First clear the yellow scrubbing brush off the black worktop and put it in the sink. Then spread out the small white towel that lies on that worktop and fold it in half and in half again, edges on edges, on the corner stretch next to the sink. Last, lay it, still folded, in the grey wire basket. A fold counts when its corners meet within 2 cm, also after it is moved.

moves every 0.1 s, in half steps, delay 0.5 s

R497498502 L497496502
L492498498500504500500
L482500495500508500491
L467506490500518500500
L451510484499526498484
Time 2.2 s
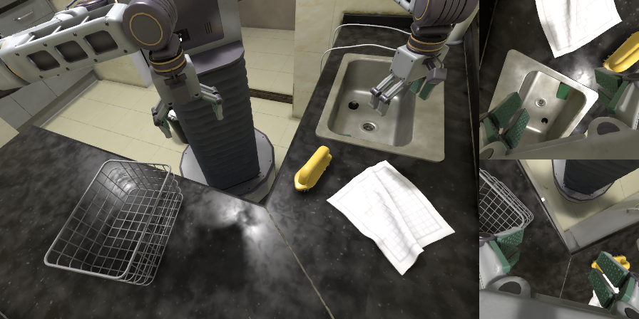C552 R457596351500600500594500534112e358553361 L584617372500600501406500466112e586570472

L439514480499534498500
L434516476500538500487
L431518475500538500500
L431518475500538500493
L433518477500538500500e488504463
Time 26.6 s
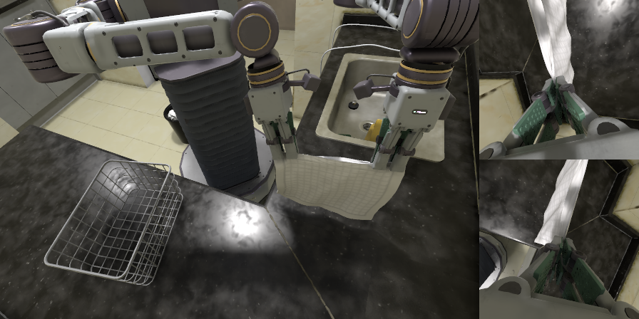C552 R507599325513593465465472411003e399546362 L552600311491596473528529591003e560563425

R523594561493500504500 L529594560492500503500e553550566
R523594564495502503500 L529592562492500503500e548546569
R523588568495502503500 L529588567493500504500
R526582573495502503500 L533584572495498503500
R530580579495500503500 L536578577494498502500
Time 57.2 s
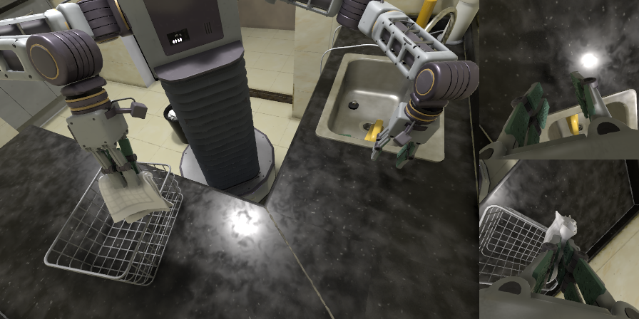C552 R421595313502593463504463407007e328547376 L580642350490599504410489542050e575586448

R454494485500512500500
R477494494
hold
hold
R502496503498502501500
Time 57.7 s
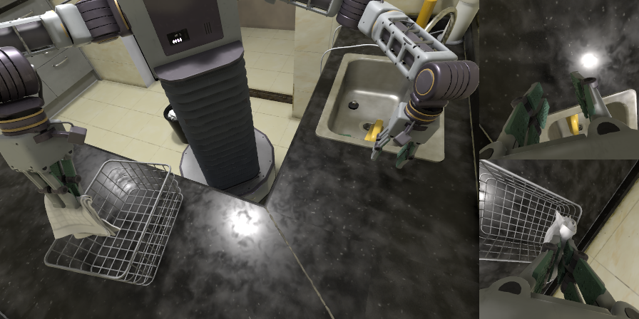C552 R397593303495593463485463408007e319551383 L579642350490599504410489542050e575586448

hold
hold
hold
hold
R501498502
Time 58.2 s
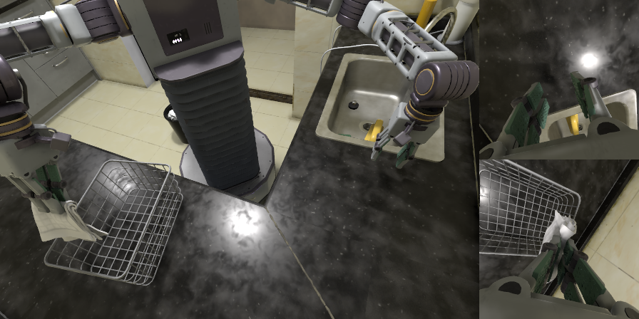C552 R394593302493593463483463409007e318552384 L580642350490599504410489542050e575586448

R502498503
hold
hold
hold
hold
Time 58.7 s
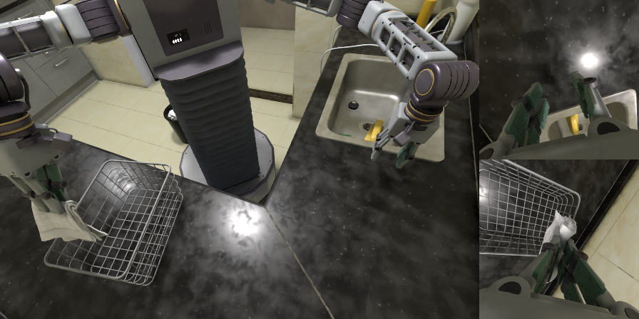C552 R394593302493593463482462409007e318552384 L579642350490599504410489542050e575586448

hold
hold
R500510500
R502528499497500499500
R504554495494500502500e502506496
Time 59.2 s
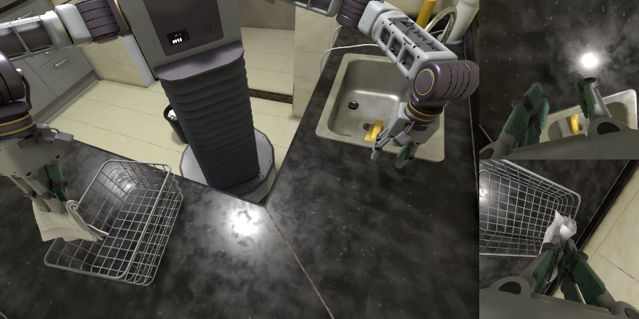C552 R394593302493593463482462409007e318552383 L580642350490599504410489542050e575586448

R505574492491500501500
R504588495491502501500
R502594496493500500500
R501592497
R501586502
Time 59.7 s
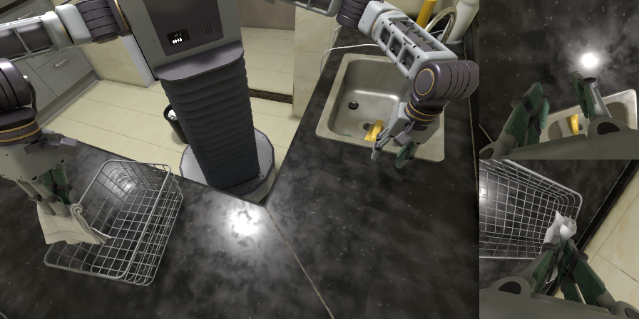C552 R395599301493592462483461410007e318553383 L580642350490599504410489542050e575586448

R502578513503500498500e511514488
R504572524506500498500e511512488
R506564532511500498500e507508493
R506562539515500497500
R506556542518502495500
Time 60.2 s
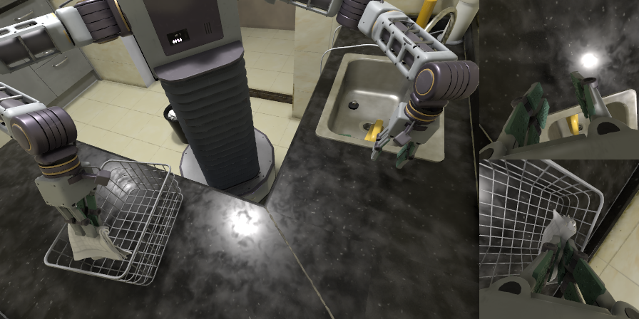C552 R396623300492590458483457411007e318559382 L579642350490599504410489542050e575586448

R506546539521502496500
R506548539526500495500
R506544539526500495500
R505538537523500495500
R507532536521500496500
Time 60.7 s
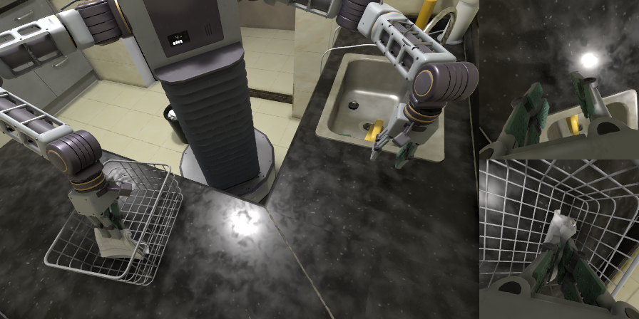C552 R397641307494594468482467407007e319562381 L580642350490599504410489542050e575587448

R505524533519500497500
R504518528515500497500
R503512522511500498500
R501506516508500497500
R501500509
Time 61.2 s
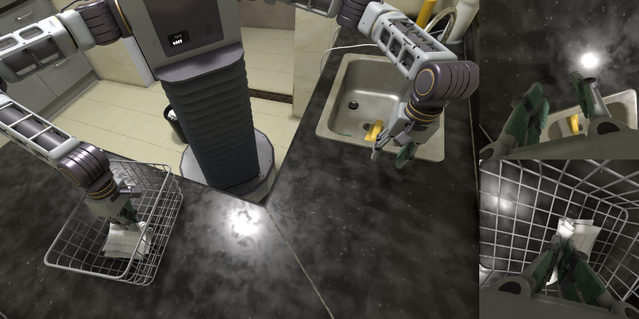C552 R399653317498599488481487403007e321565379 L580642350490599504410489542050e575587448

R501500504502500499528
R499498503
hold
hold
hold
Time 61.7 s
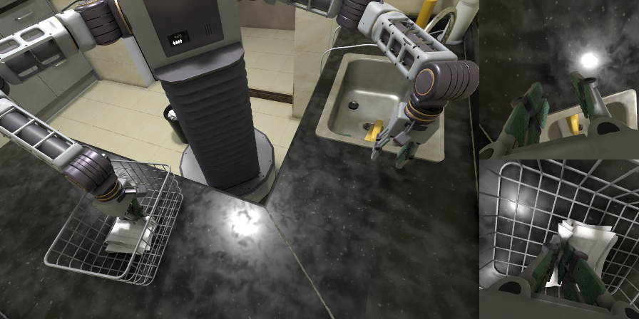C552 R400656321500600496481496402007e322566379 L579642350490599504410489542050e575587448

R499490503
R502482506
R502470511
R502458513500500500503
R500440512e494478506
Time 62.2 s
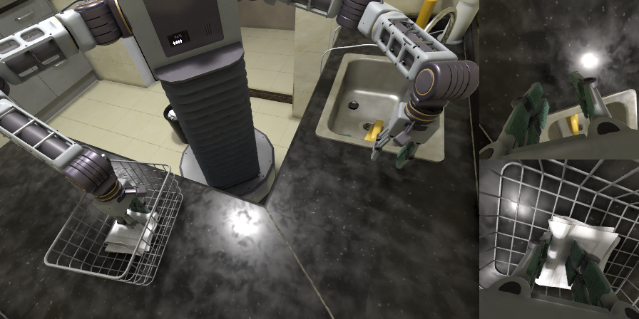C552 R400656321500600497481497402035e322566379 L580642350490599504410489542050e575587448

R502428511500500500508e494476506
R499414503
R499406496501500502507
R495400482
R494400473501500502506
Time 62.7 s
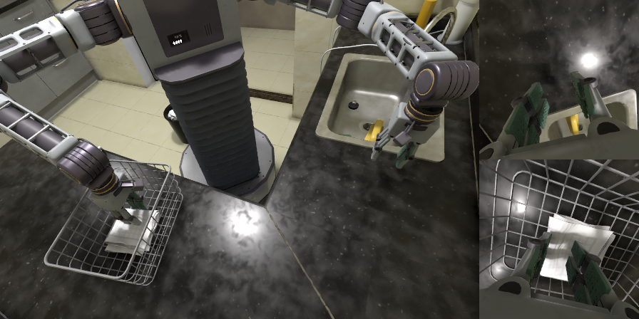C552 R400648324500600497481497402038e319564381 L579642350490599504410489542050e575587448

R495406470
R495414470
R496436479
R497456488e512482492
R498478494
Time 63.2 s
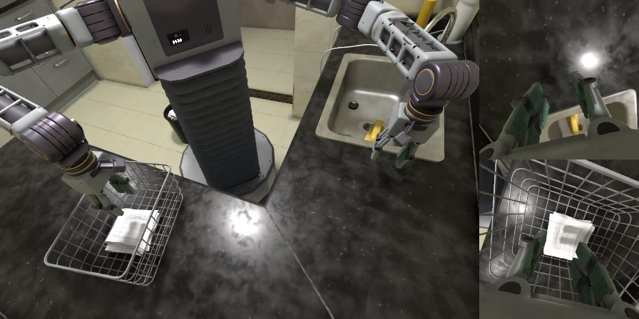C552 R400624321500600497481497402058e318559382 L580642350490599504410489542050e575587448

hold
hold
hold
R501510509497500499500
R504524517496500501496
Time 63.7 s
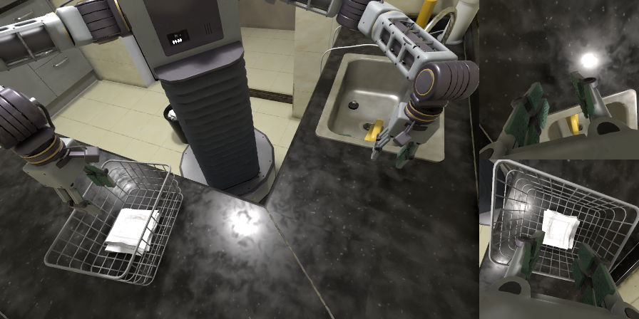C552 R399610315499600497481497402058e321554381 L579642350490599504410489542050e575586448

R507544529491500501500
R512560537489500502495
R512574540489500502500
R512578537491500501500
R509576528493500500500
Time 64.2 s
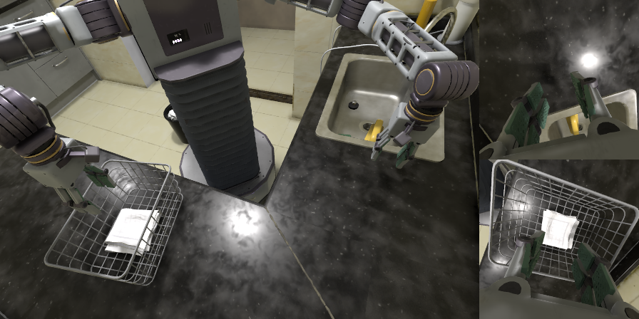C552 R399612316499600495481495402055e320555381 L580642350490599504410489542050e575587448

R505572518496500501500e507510493
R503570512497500499500
R501568509497500499500
R500566507
R500566507
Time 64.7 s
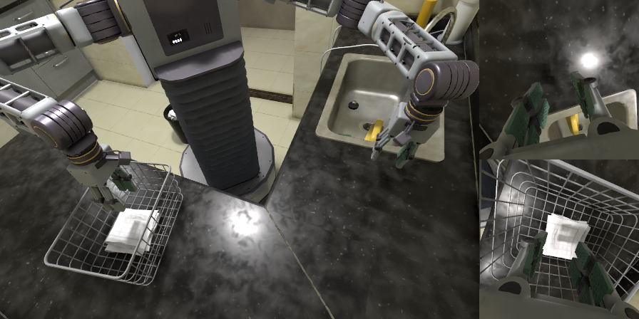C552 R402631325497599487481487403050e317560383 L580642350490599504410489542050e575587448

R502556506
R501544504497500499500
R501532504
R499522503
R499510503500500500500
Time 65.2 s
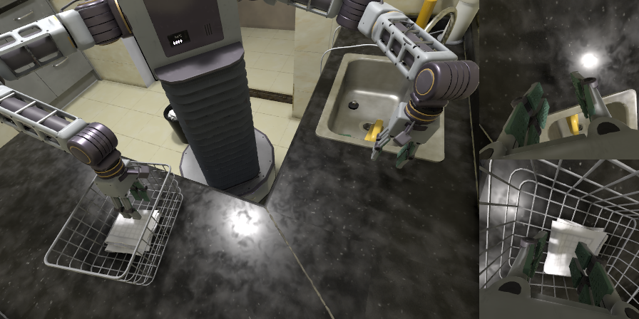C552 R403650327497599486481485403050e319564381 L580642350490599504410489542050e575587448

R498506501
hold
hold
hold
R499502498
